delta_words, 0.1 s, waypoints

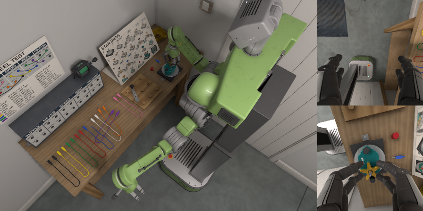R 136 1198 968, 0 100 -1, -67 0 74, 28, tips 18 -22 147, 18 22 147, -18 22 147, -18 -27 148. L -94 1157 166, 0 100 1, -79 -1 62, 126, tips 18 74 147, 18 -74 147, -18 -74 147, -18 74 147. Base. Camera 1309, 4 88 47, 100 -4 0

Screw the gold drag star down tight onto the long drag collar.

R left 6 up 29 near 7 ccw 1 open 10t500495500i500505500m500505500r500498499 L right 0 cw 1 B501500500
